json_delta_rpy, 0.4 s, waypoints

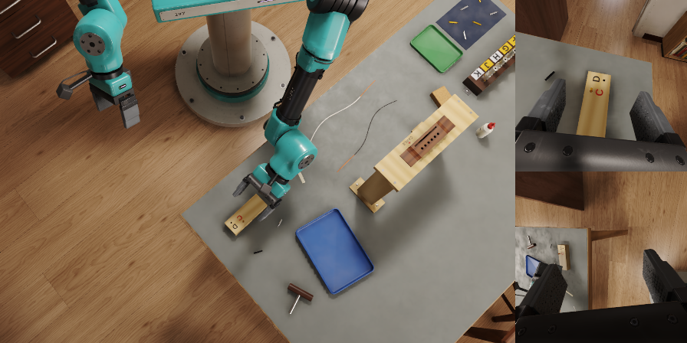R 556 -326 293, 56 -7 -83, -67 -63 -39, 94. L 787 -54 97, 49 -70 -51, -82 -57 -1, 80. Camera 1011 -91 1337, -24 5 -97, 18 98 1

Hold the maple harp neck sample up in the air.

{"right": {"position": {"x": 0.0, "y": -0.1, "z": -0.1}}, "left": {"position": {"x": -0.6, "y": 2.0, "z": -19.9}, "rotation": {"roll": 0.1, "pitch": 0.5, "yaw": -0.5}, "grip": 0.77}}
